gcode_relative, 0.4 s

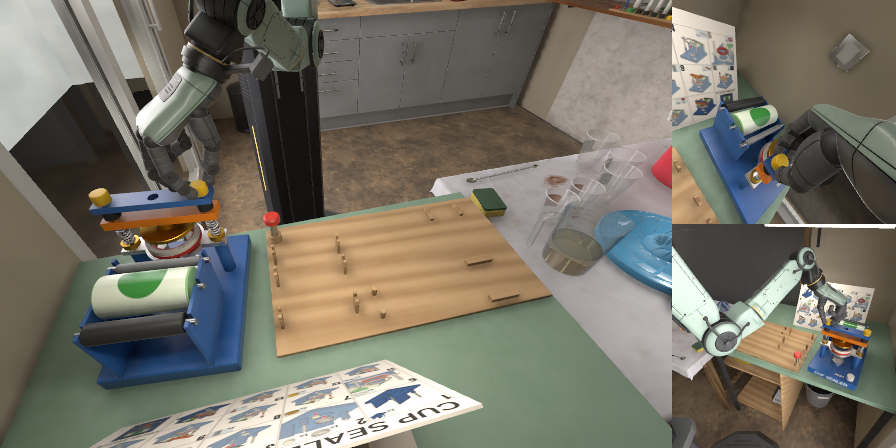R 388 -446 1032, 0 0 -100, -7 -100 0, 14, tips 13 38 148, 32 70 150, 7 72 150, -13 51 68. Camera 850 -519 1328, -57 44 -69, 62 79 -1

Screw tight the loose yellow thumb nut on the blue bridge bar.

G91 G1 X-0.3 Y-0.5 Z0.0 A-0.1 B-0.2 C-16.3 S0.4
M100 (thumb) 1.9 0.0 -0.9
